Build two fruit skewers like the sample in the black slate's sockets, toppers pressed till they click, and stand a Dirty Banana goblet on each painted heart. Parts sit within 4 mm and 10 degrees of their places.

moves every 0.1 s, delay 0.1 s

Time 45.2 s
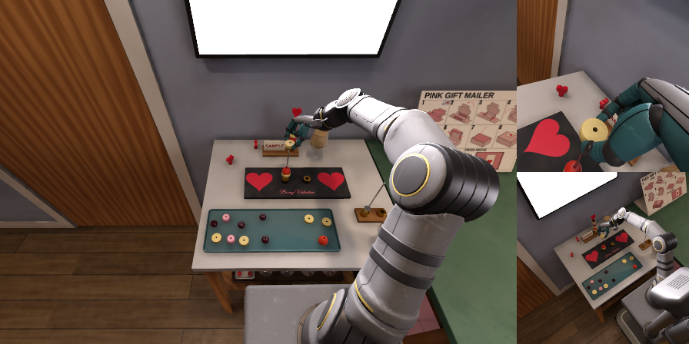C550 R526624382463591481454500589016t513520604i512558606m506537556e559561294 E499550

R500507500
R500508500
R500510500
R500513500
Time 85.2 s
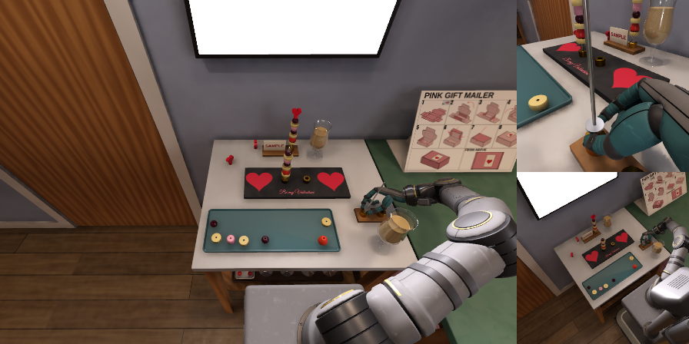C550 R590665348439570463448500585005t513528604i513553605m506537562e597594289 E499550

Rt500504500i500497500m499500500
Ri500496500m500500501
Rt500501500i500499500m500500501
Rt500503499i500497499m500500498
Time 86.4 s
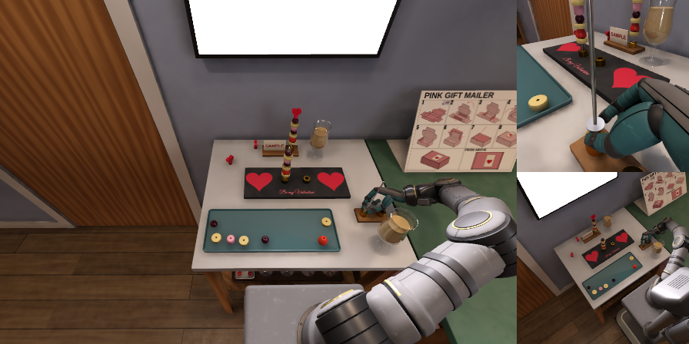C550 R590665348439570463448500585001t513530604i513550605m505537556e597594289 E499550

R500493501
R500488501
R499483500
R498478501
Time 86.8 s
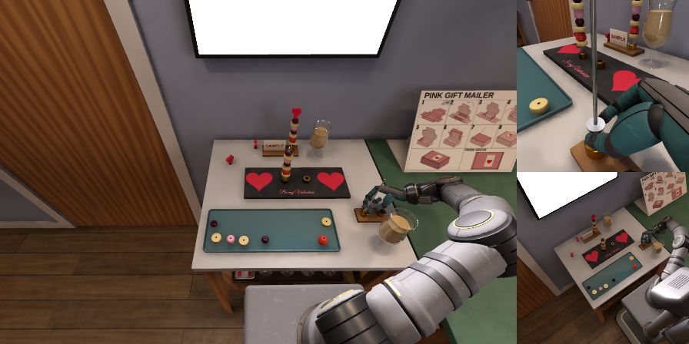C550 R590663348439570463448500585001t513530604i513550606m505537556e596593289 E499550

R495474503
R488473510500502500500
R479476517500504500500
R468481526500505500500
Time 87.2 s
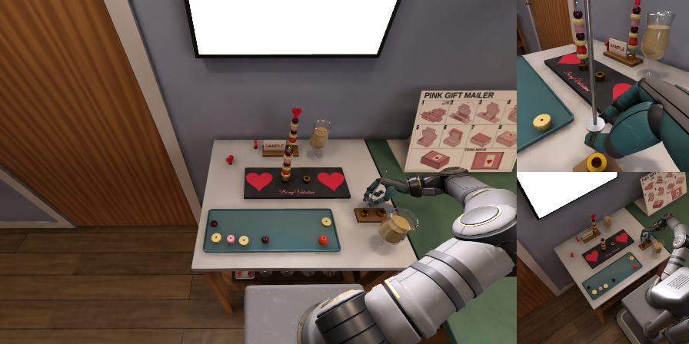C550 R587654350439570464449500586001t512530604i513550606m505537556e594588287 E499550

R460485532500506500500
R455490535500507500500
R454494536500508500500
R454498537500508500500
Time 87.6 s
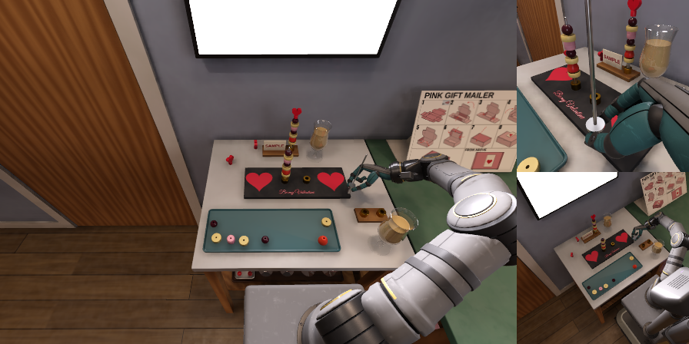C550 R574649361437570468455500589001t512530604i513550606m505537556e590582290 E499550

R454502537500508500500e490500514
R454507536500507500500
R455511535501507500500t502506499
R460514531501507500500
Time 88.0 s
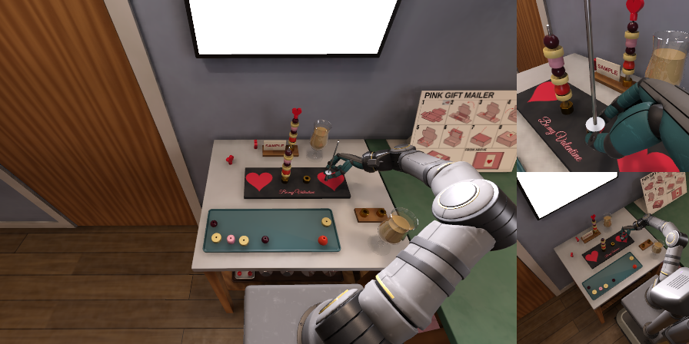C550 R558650373434570473463501593001t512530604i513550606m505537556e586581295 E499550

R467517526501506500500
R479518517
R489518510500502500500
R496512504
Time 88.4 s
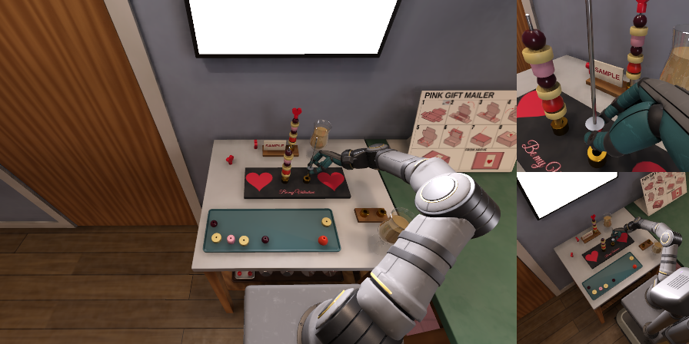C550 R547655381433570477468500595001t513530605i513550606m505537556e583585301 E499550

hold
hold
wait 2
R501500499
R501501499501501499500
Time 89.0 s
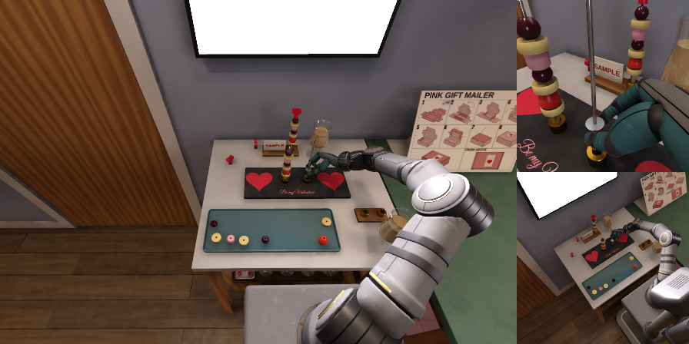C550 R546659382432570478469500595001t514530605i513550606m505537556e583587302 E499550

R501502499
R501503500
R501504500500500500500
R500505500
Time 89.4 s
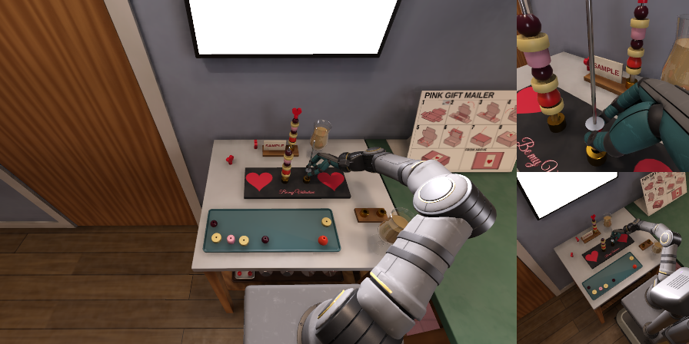C550 R546659382433571479470500595001t514530605i513550606m505537556e584587301 E499550

R500505500
R500505500
hold
hold
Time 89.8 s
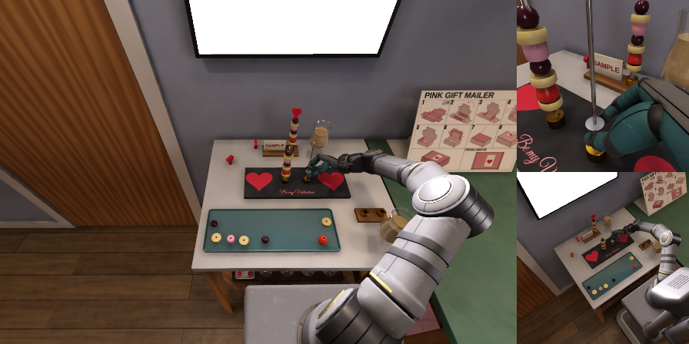C550 R546661382433571479470500595001t514530605i513550606m505537556e584588302 E499550

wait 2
R500502500
R500504500
R500506500t500505498
R500506500
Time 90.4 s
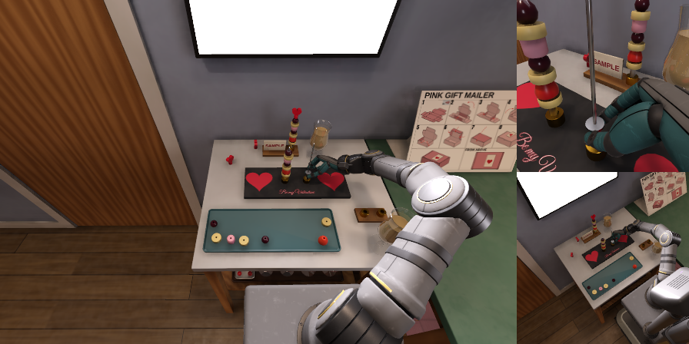C550 R546662382433571479470500595001t514530605i513550606m505537556e584589302 E499550

R500505500
R500504500t500504499i501496499
Rt500501500i500499500
Rt500499500i500501500
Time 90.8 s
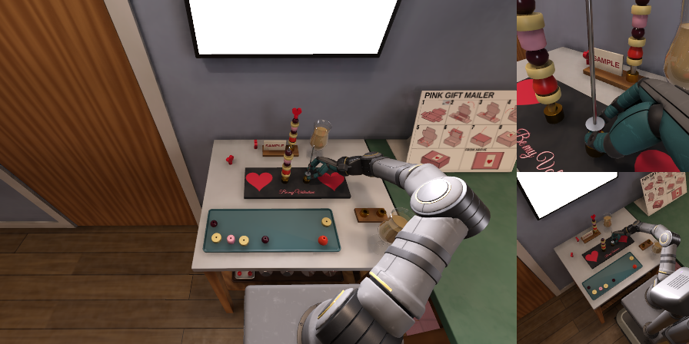C550 R547664382433571479470500595001t513530604i513550606m505537556e584590303 E499550

Rt500499500
Rt501498500i500502500
Rt501498500i500503500
Rt500494500i499506500m500500501
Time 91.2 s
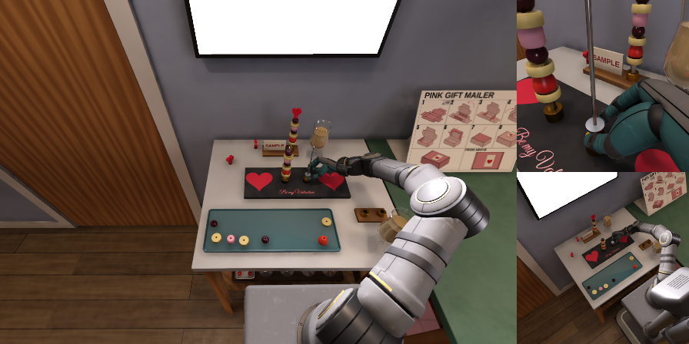C550 R547664382433571479470500595004t513528605i513552606m505537556e584590303 E499550

Rm500499503
Rt499495500m500500504
Rm500500504
Rm500501503
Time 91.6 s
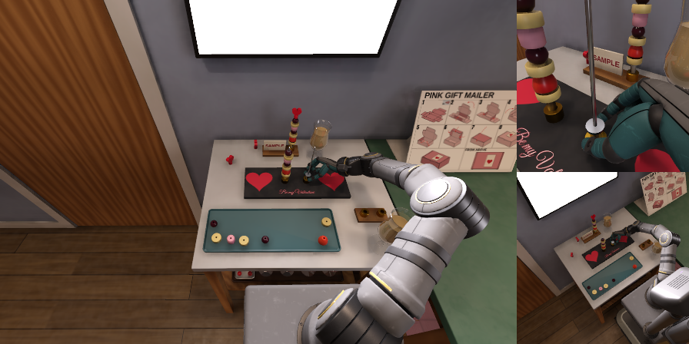C550 R547664382433571479470500595012t513522605i513557606m505536558e584590303 E499550

Rm500500502
Rm500500502
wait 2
R509491501500499500500t500495500i500504500
R518483499500498500500t500491500i500508500
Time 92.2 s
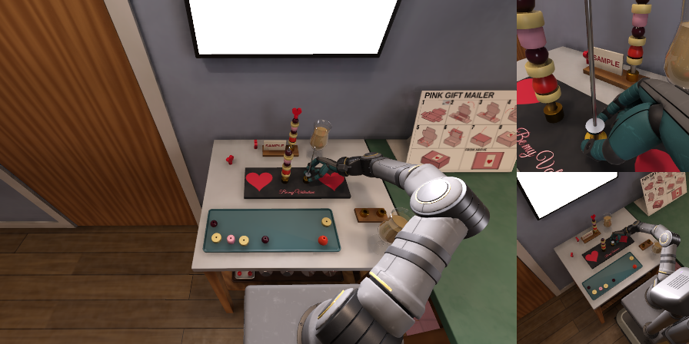C550 R547664382433571479470500595013t513521605i513558606m505536562e584590303 E499550

R527477488500496499500
R530477474500495498500
R528481457501493497500
R523484446501491497500
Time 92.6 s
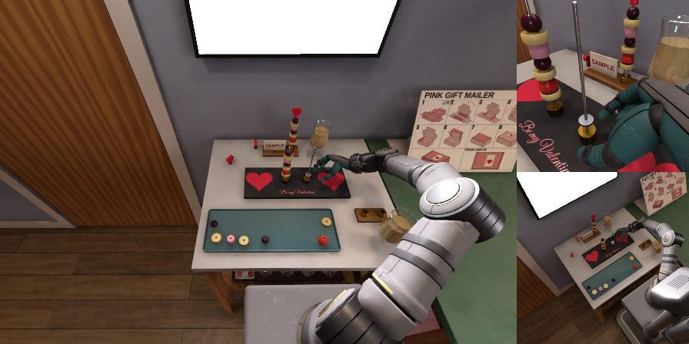C550 R556657377435572476465500594026t512513605i512565606m505537562e585586299 E499550

R512488439501490497500
R499490437501489497500
R480494441502487496500
R463498449502485496500
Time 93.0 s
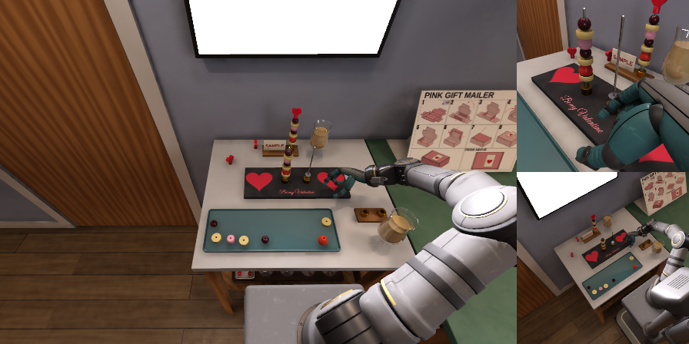C550 R559653356441575471455500589026t512512605i512566606m505537562e587576287 E499550

R448502461502486496500
R440504471502487496500
R435505478502489497500
R434506481502490497500
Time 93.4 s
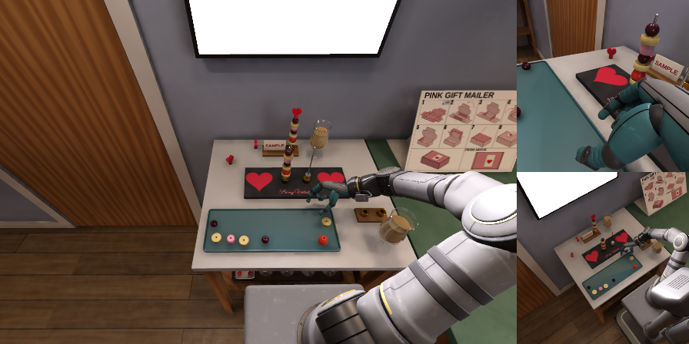C549 R545653344449579465443499582026t512512605i512566606m505537562e582567281 E499550

R434507483502491497500
R434507484502491497500
R434507484502491498500
R434507484502491498500
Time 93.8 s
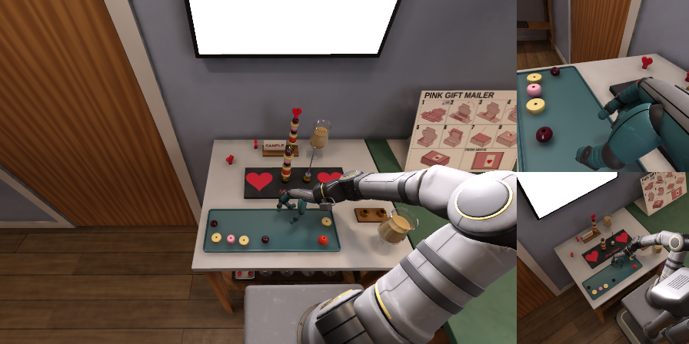C549 R519656336457582461433500574026t512512605i512566606m505537562e577564284 E499550

R439509484502492498500
R446512485502493498500
R461515486
R475517488
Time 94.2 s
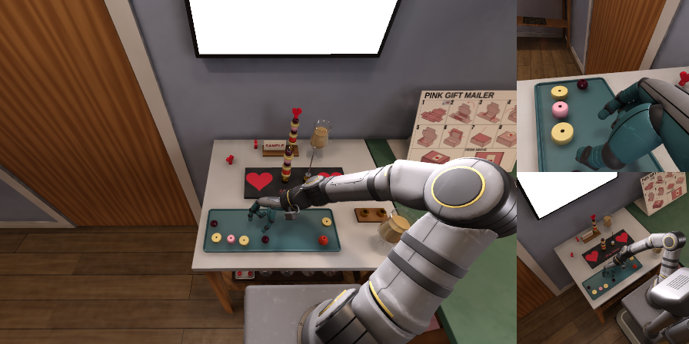C549 R499660331463583459426500567026t512512605i512566606m505537562e573566291 E499550

R489512492501499500500
R496506496
hold
hold
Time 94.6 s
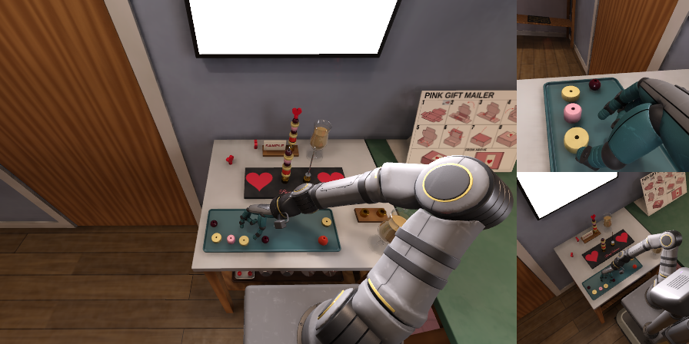C550 R494664328464584459425500566026t512512605i512566606m505537562e573569296 E499550

hold
R497507498
R494513496
R492518493499501500500
R493518493t500504500i500497500
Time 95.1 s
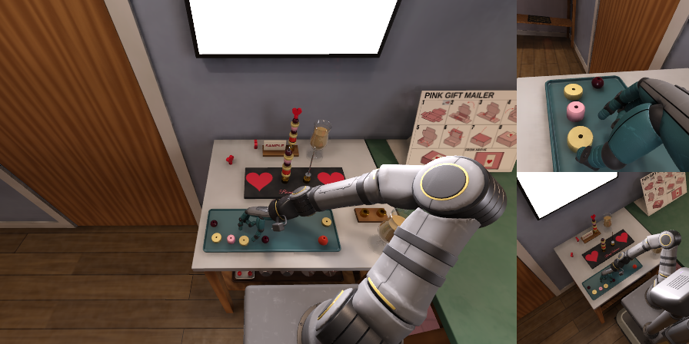C549 R493667327464584459425500566026t512512605i512566606m505537562e574571298 E499550

R494515493i500495499
R495511495t500503500i500497500
Ri500499500
hold
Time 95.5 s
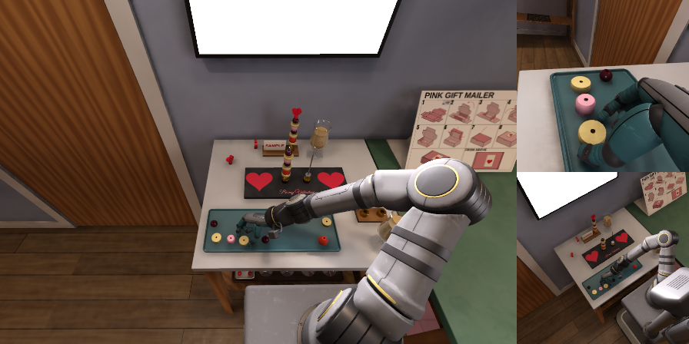C550 R491672325464584459425500567021t513516605i513562605m505537562e576577301 E499550

hold
Rt500505500i500494500
hold
Ri500494500
Rt500505500i500493500
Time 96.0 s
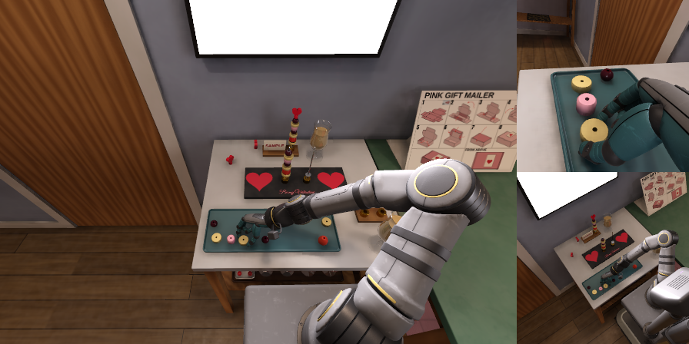C550 R491672325464584459425500567016t513519605i513559606m505537562e576578302 E499550

Rt500503499i500495499
Rt500507498i501491497m500500498
R501501499m500500497
Ri501492498
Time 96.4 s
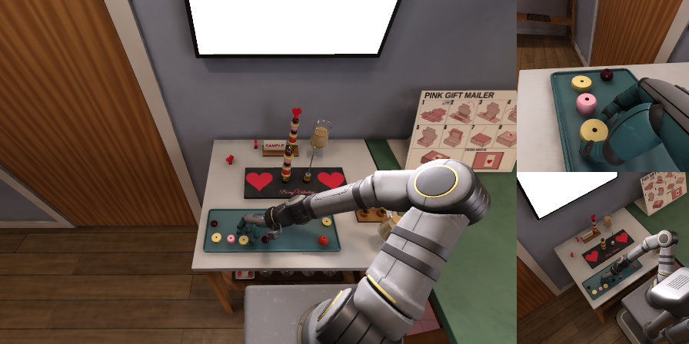C550 R491672325464584459425500567015t513519604i513557605m505537562e576578302 E499550

Rt500505499i500495499m500500497
Rm500500497
hold
Rt500506499i501494499
R501493502t500507499i501493499m500500499
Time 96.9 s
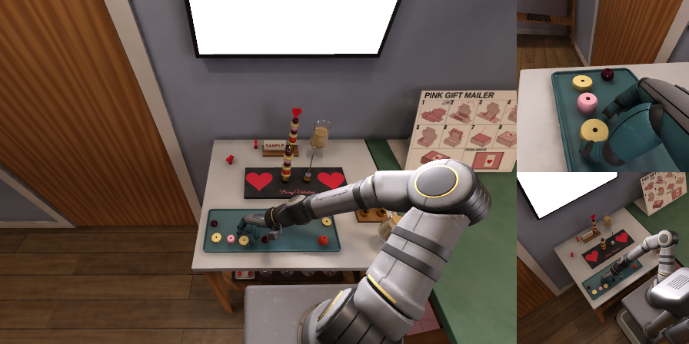C549 R491672324464584459425500567015t513519604i512557605m506537557e576578302 E499550

R503481504t500508499i501492499
R508469508500502500500t500507499i501493499m500500499
R515464515500506500500t500506499i501494499
R525463524500510500500
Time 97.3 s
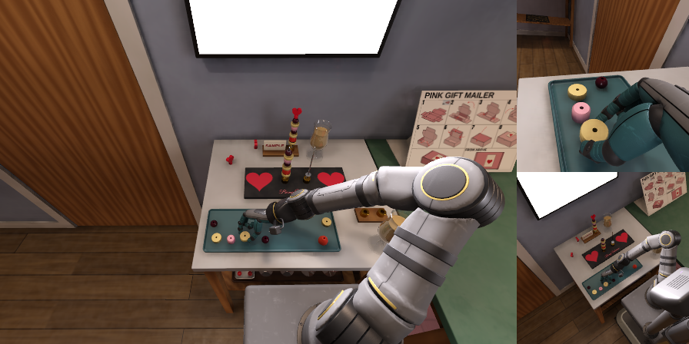C550 R493665326463584460426500568015t513520604i513557606m506537556e575572298 E499550

R533462532500513500500m500500501
R538461538500514500500
R540460540500515500500t501507499i501492498
R541460541500516501500t501508499m500500499
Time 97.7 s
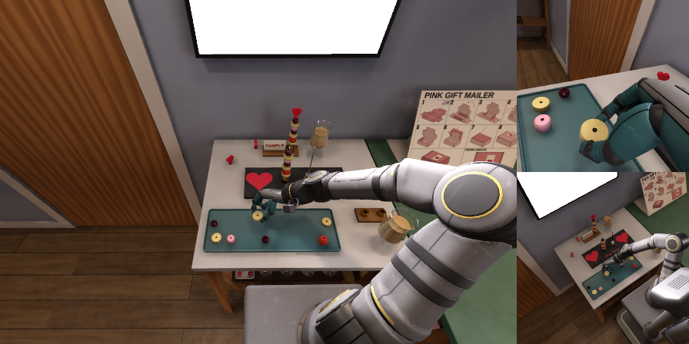C549 R503652337458584466437500578015t513520604i513557606m506537557e571562286 E499550

R542461542500517501500i501491498
R543462542500517501500m500501498
R543464543500517500500
R543466543500516500500t500509498i501492498
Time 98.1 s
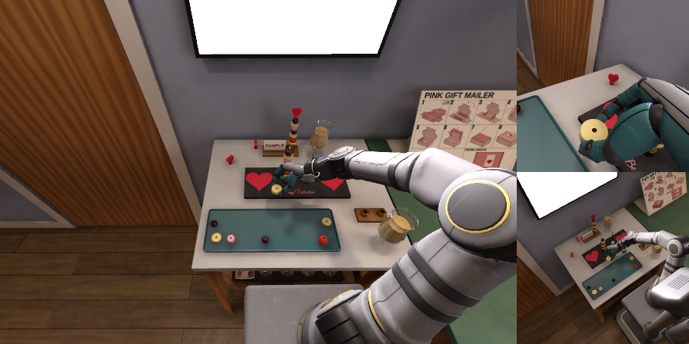C549 R517638352451584475454500589015t513519605i513556606m506537555e567557279 E499550

R544469544500515500500
R545471545500514500500t500508498i501493498
R546473546500514500500t500505499i501495499
R544476544500514500500m500499501
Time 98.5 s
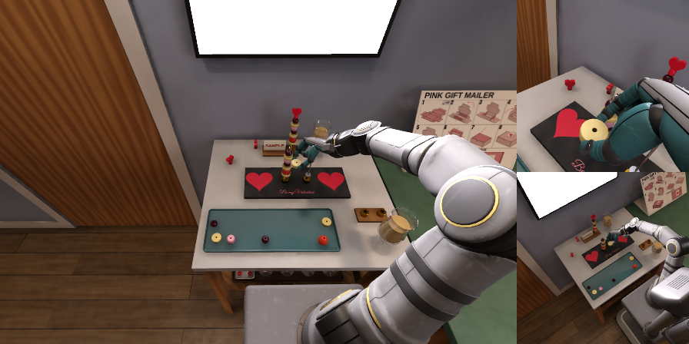C549 R532628368448584484471500596015t513520605i513557606m506538555e566556280 E499550

R539481539500513500500t500506499
R530491530501511500500i500494499m500499502
R519503519t500507499i500493499m500500501
R509509510i500492498
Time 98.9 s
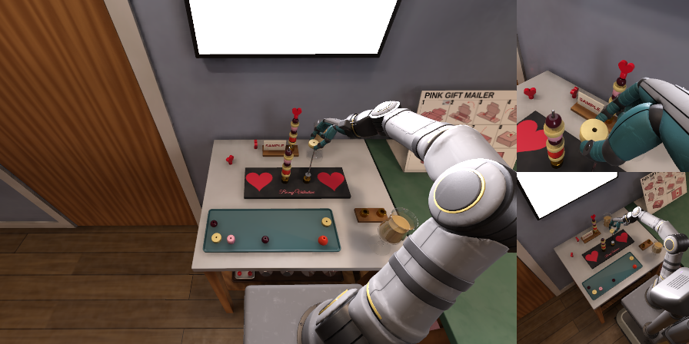C550 R545622381446584491485500599015t513519605i513557606m506536556e568560285 E499550

Rt500506499i501494499
hold
hold
R500500500
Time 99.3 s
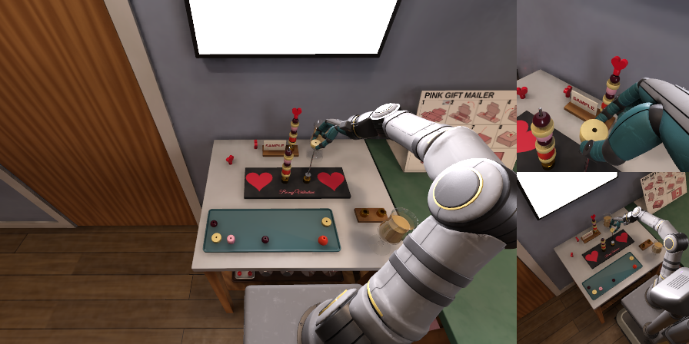C550 R546624382446584493486500599015t513519605i513557606m506537556e570561287 E499550

hold
R501500500
R501501499499500499500
R501503499
R500505499
R500507500
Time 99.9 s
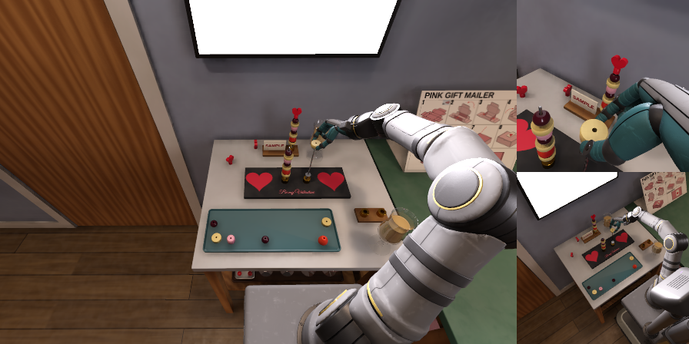C550 R547625382446584492486500599015t513519605i513557606m506537556e570561287 E499550

R500509500
R501511500
R501514500
R501521500
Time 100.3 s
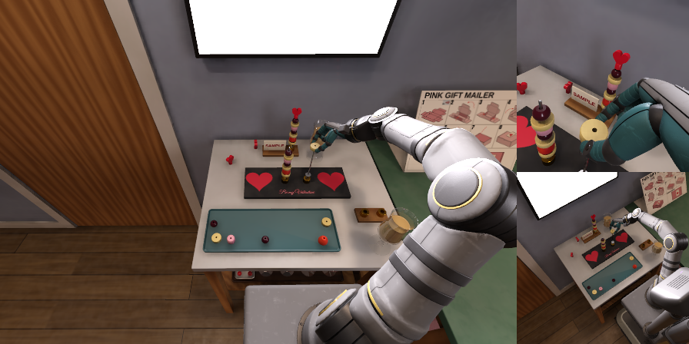C550 R547627382446584492486501599015t513519605i513557606m506537556e571562287 E499550

R500530500
R500540501
R500548500
R500550500
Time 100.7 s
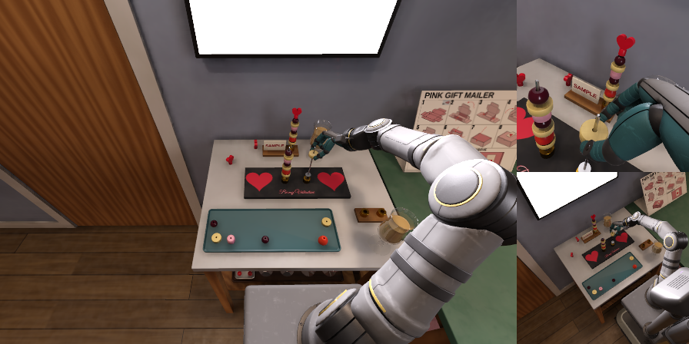C550 R547637382446584492486501599015t513519605i513557606m506537556e574566290 E499550

R500548500
R500540500
R500530500
R500519500t500503499i500497499
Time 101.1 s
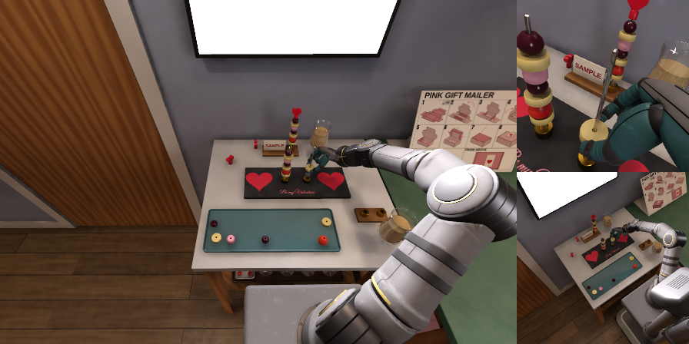C550 R547654382446584492486501599015t513519605i513557606m506537556e579574294 E499550

R500511500t499500500i500499500
R501505500t500499500i500501500
Rt500498500i500502500
Rt500498500i500502500
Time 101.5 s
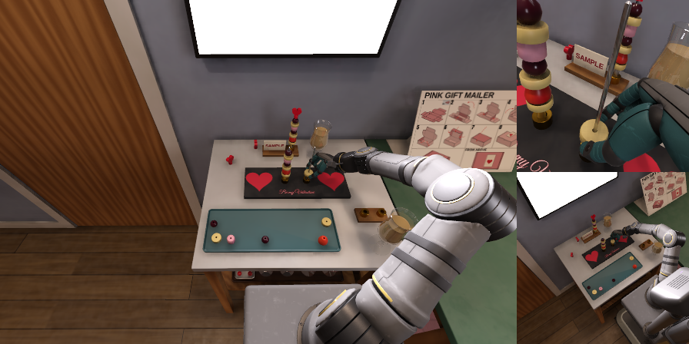C550 R547659382446584492486501599017t512518605i513558606m506537557e581577296 E499550

R500500500t500497500i500503500
Rt500495500i500507500m500500502
Rt500497500i500506500m500500504
Ri500503500m500500504
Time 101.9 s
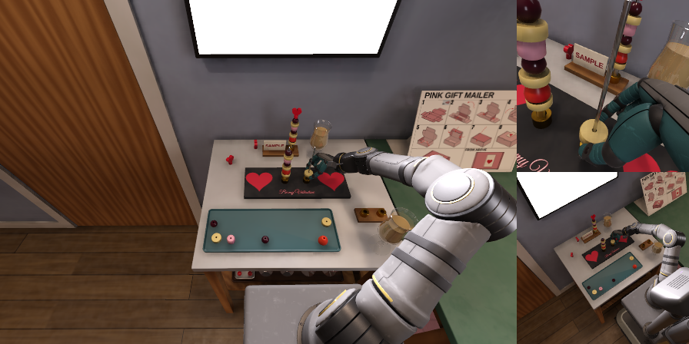C550 R547659382446584492486501599021t512515605i513562606m506537557e581577296 E499550

Rm500500504
R502499500i500500499
R512498501501499500500t500499500i500501499
R524497501501498500500
